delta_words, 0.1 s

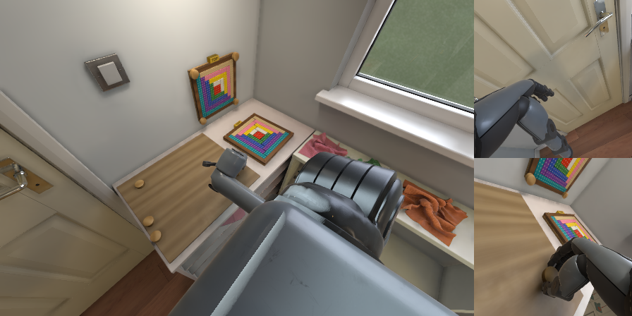R -7 615 430, 0 100 -1, 24 1 97, 31, tips 17 21 124, 25 68 125, 6 68 125, -13 40 67. L -643 404 -155, 0 100 0, 77 0 -64, 96, tips 17 13 122, 29 -106 123, 6 -107 125, -18 -107 121. Base. Head -50 51. Camera 640, 0 78 63, 100 0 0

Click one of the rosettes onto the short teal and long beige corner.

R right 0 close 16t501513498i500496499m500494498r500500498 L right 0 B500500500 E501500
